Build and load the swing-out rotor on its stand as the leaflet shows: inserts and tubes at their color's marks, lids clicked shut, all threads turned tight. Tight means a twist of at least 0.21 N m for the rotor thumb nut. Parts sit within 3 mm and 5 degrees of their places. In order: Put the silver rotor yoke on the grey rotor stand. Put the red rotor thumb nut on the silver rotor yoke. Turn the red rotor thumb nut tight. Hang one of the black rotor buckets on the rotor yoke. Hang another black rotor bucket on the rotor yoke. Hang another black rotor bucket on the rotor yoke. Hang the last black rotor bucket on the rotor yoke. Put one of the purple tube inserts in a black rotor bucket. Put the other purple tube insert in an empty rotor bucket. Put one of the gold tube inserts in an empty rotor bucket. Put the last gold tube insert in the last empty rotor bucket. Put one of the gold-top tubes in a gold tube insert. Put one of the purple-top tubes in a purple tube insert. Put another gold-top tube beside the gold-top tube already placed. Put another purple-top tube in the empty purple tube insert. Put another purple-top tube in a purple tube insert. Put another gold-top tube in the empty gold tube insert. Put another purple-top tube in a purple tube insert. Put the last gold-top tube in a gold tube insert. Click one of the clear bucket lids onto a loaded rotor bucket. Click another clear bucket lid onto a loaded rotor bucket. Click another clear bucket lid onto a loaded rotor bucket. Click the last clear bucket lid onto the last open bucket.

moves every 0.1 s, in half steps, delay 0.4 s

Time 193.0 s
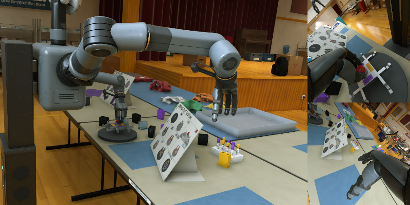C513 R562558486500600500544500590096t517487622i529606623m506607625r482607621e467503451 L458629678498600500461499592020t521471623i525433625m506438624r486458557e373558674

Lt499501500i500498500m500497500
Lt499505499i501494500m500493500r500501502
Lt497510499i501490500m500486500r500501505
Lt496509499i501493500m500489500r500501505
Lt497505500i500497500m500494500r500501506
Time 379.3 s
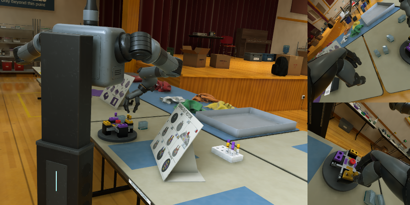C513 R478613686496600501403496474019t517529624i525565625m506565625r487540566e531536618 L398582734499600500425500434039t517481624i526426625m506425624r487460566e331539644

R622506455498510501500e540488443
R619506454499526498500e542488438
R621508453499540498500e541484429
R616508456499554498500
R610508457499566498500
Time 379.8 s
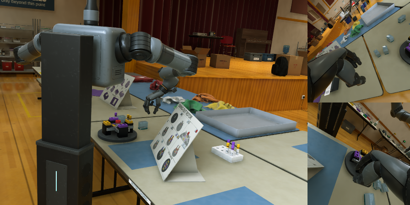C513 R510611674496600501403496475019t517529624i525565625m506565625r487540566e547531603 L398582734499600500425500434039t517481624i526426625m506425624r487460566e331539644

R602508460499572498500
R595510464499576498500
R593510465499578498500e515468432
R592508466500578500500
R592510466500578500500
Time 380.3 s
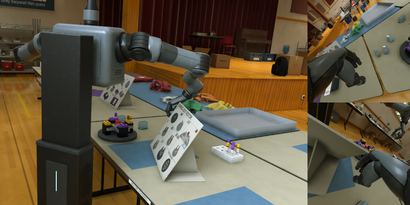C513 R545613661497600502403497523019t517529624i525565625m506565625r487540566e558526578 L398582734499600500425500434039t517481624i526426625m506425624r487460566e331539644

R591512464499576498500
R593510465499578498500
R596510466499576498500e502474476
R600512461499572498500e501474490
R603512462500564500500
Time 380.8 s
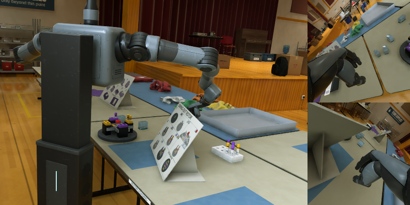C513 R571616651499600502444498583019t517529624i525565625m506565625r487540566e561519562 L398582734499600500425500434039t517481624i526426625m506425624r487460566e331539644

R606514462500554500500
R595516464499540498500
R582512469499526498500
R559508478499512498500
R538506486499504498500
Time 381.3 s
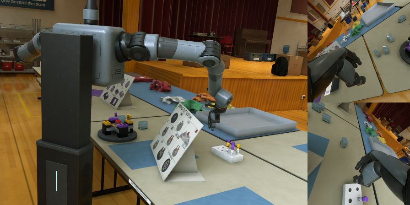C513 R598618641499600501507499600019t517529624i525565625m506565625r487540566e561515559 L398582734499600500425500434039t517481624i526426625m506425624r487460566e331539644

R519502493
hold
R502500499
hold
hold
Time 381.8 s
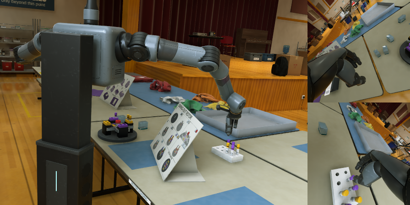C513 R615621635500600501525499597019t517529624i525565625m506565625r487540566e561520560 L398582734499600500425500434039t517481624i526426625m506425624r487460566e331539644

hold
R500514500
R500528500
R498542501
R501544502
R499538498e495524519
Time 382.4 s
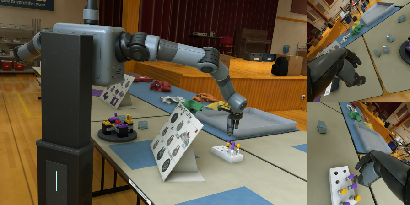C513 R616621635500600501524499597019t517529624i525565625m506565625r487540566e561521560 L398582734499600500425500434039t517481624i526426625m506425624r487460566e331539644

R499522498500502500500e499512514
R498510501e499506505
Re500506500
hold
hold
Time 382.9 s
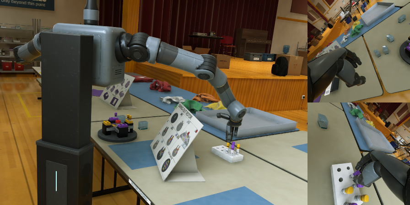C513 R616632635500600501524499597019t517529624i525565625m506565625r487540566e560529564 L398582734499600500425500434039t517481624i526426625m506425624r487460566e331539644

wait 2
Rt500505500i499493500m500494500
hold
Rt500505500i499493499m500494499
Rt500505500i499492499m500493499
Rt500501499i500497499m500498499
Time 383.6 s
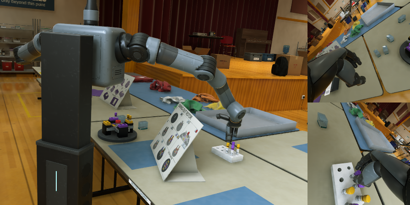C513 R616632635500600501525499597019t517529624i525565625m506565625r487540566e559530565 L398582734499600500425500434039t517481624i526426625m506425624r487460566e331539644

Rt500507498i500496499m500498499
R500500500t501513496i500495498m500497498r500500497
Rt502515495i499494497m500495497
R500492500i499493497m500494497r500500497
R500478500i499492497m500493497r500500497
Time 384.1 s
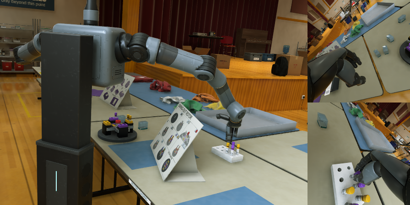C513 R616632635500600501525499597009t517532624i524557625m506557625r487540566e559530565 L398582734499600500425500434039t517481624i526426625m506425624r487460566e331539644

R500462500r500500497
R498446501t501512496r500500497
R486444511500498500500
R462458525500494500500r500501497
R435470539500486500500
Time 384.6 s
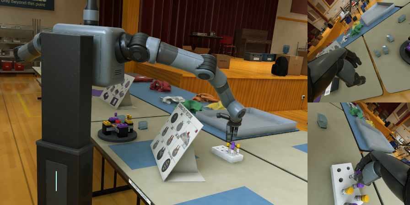C513 R616629635500600501525499597006t517535623i524558625m506558624r487540562e560526563 L398582734499600500425500434039t517481624i526426625m506425624r487460566e331539644

R410472552500474500500e503462505
R394474557500460500500r500501499e499474505
R389476555498450501500e501492506
R389480548499442503500e501504509
R390480545501436502500e499512514
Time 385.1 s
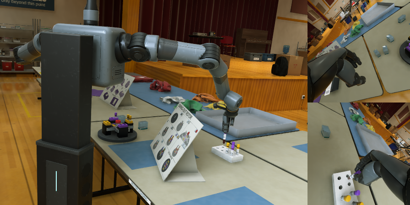C513 R606618641501600501517499598006t517534623i524557625m506558624r487541558e561514561 L398582734499600500425500434039t517481624i526426625m506425624r487460566e331539644

R390484543501432502500e499518526
R391484540498430501500e498518536
R387484537498430501500e497518542
R387486533501432502500
R385488530501434502500
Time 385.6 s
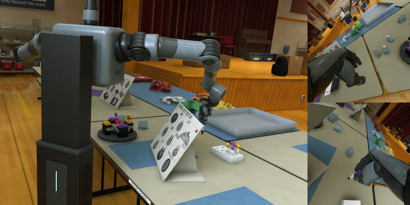C513 R576612655501600501466500594006t517535623i524557625m506558624r487542557e561514564 L398582734499600500425500434039t517481624i526426625m506425624r487460566e331539644

R383488526498438501500
R376488523498446501500e489512551
R374490520500456500500e488506549
R367492515500468500500e487504548
R368492509500482500500
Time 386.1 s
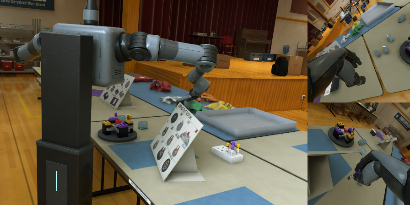C513 R548608663501600501420500560006t517535623i524557625m506558624r487542557e560519573 L398582734499600500425500434039t517481624i526426625m506425624r487460566e331539644

R367494503501492502500t500513496r500501499
R370498497
R371500491e483504541
R377504485e481502542
R394506482
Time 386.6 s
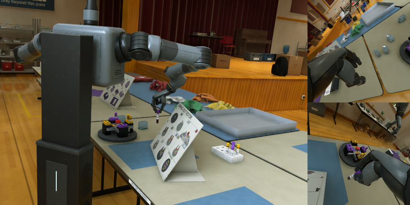C513 R509606668501600500403501526006t517535623i524557625m506558624r487542557e556522588 L398582734499600500425500434039t517481624i526426625m506425624r487460566e331539644

R415508479
R441508479
R463506485
R483504491
R491502496
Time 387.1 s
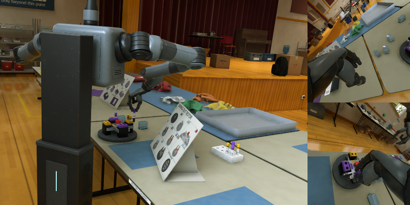C513 R477607665501600500403501526006t517535623i524557625m506558625r486543556e552524598 L398582734499600500425500434039t517481624i526426625m506425624r487460566e331539644

hold
hold
hold
hold
hold
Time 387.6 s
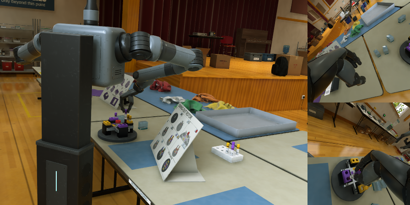C513 R469608662500600501403500526006t517535623i524557625m506558625r486543556e550525599 L398582734499600500425500434039t517481624i526426625m506425624r487460566e331539644

R502500499
R503500501
hold
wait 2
R501504497501500502500
R501508497505500504500
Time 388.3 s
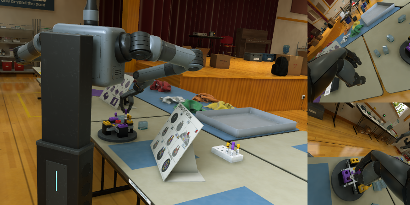C513 R470608662500600501403500526006t517535623i524557625m506558625r486543556e551525599 L398582734499600500425500434039t517481624i526426625m506425624r487460566e331539644

R502512499
R502516499
R500530500
R500542500
R500544500
R499540498
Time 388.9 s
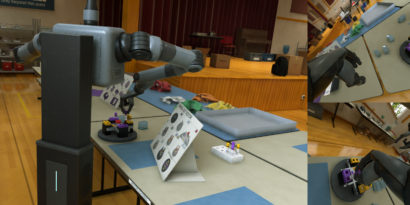C513 R470610662498600503403498526006t517535623i524557625m506558625r486543556e551526598 L398582734499600500425500434039t517481624i526426625m506425624r487460566e331539644

R502530499e494508506
R502518499e496504505
R500508500
hold
hold
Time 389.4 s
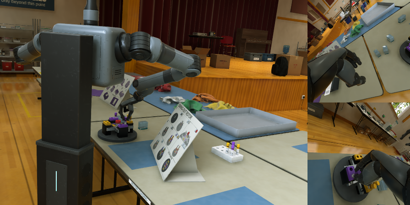C513 R470621662498600503403498526006t517534623i524557625m506558625r486543556e548532599 L398582734499600500425500434039t517481624i526426625m506425624r487460566e331539644

hold
Rt500506499i500496499m500497499
Rt499500500i500499500m500499500
Rt500499500i500501500m500501500
Rt500499500i500502500m500502500
Rt500499500i500503500m500502500
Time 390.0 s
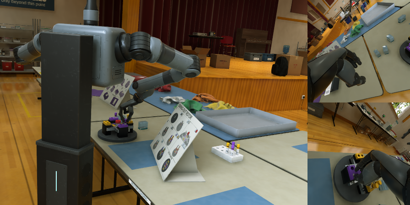C513 R470622662498600503403498526007t517534623i524557625m506558625r486543556e548533600 L398582734499600500425500434039t517481624i526426625m506425624r487460566e331539644

Rt500498500i500503500m500503500
Rt500496499i500504499m500504499
Rt500498500i500502500
Ri500503500r500498504
Rr500499505
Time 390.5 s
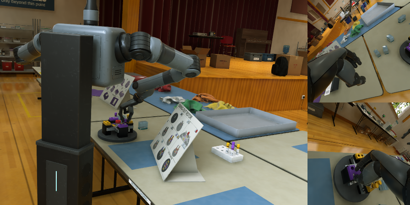C513 R470622662498600503403498526013t517532624i525561625m506561625r486543556e548533600 L398582734499600500425500434039t517481624i526426625m506425624r487460566e331539644

Rr500499505
R500498500r500499506
Rr500499505
R500498500r500499504
R500490500
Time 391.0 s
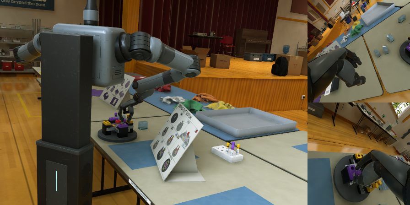C513 R470622662498600503403498526018t516529624i525564625m506564624r487542560e548533600 L398582734499600500425500434039t517481624i526426625m506425624r487460566e331539644

R500478500
R507466500500502500500
R523454503500506500500
R551458507500512500500
R583472513500520500500t500499500
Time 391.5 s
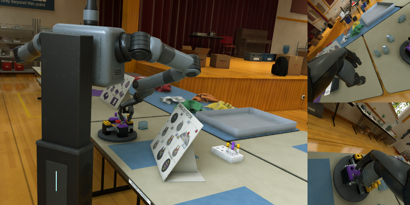C513 R470621662498600503403498526018t516529624i525564625m506564624r487540566e548532599 L398582734499600500425500434039t517481624i526426625m506425624r487460566e331539644

R609486518498526501500
R625492521498532501500e523472453
R630494522500536500500e520472455
R628494523499538498500e516476457
R626494520497542499500e512482462
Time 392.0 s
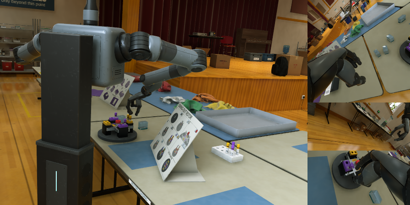C513 R484611665499600503407498537018t516529624i525564625m506564624r487540566e554525593 L398582734499600500425500434039t517481624i526426625m506425624r487460566e331539644

R628494519499544498500e509484469
R628496512500546500500e508484467
R630498499500548500500e508482463
R627498482499548498500
R624502465499550498500
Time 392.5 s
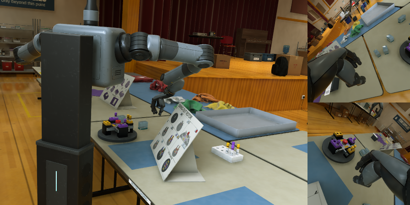C513 R519609670499600503427498568019t516529624i525564625m506564624r487540566e559519580 L398582734499600500425500434039t517481624i526426625m506425624r487460566e331539644

R617504451500550500500
R616506440500548500500
R611508436500548500500
R611508433499548498500e499480459
R611508433499546498500
